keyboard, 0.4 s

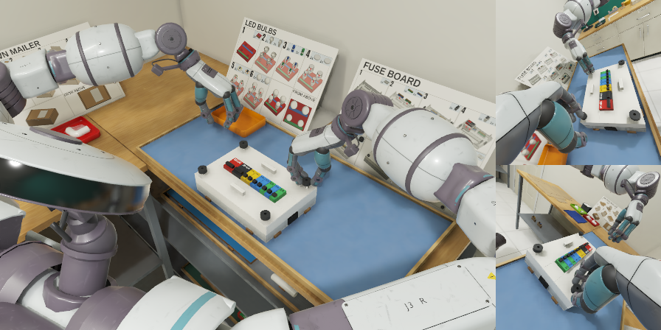R 114 717 778, 0 100 0, -89 -1 46, 13, tips 22 41 153, 34 78 155, 9 72 154. L -120 654 972, 1 100 0, -96 1 28, 33, tips 21 -31 153, 33 -85 155, 9 -84 155. Camera 824, -4 65 76, 100 6 0

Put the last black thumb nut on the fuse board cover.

R> d2 f1 x13 L> x1
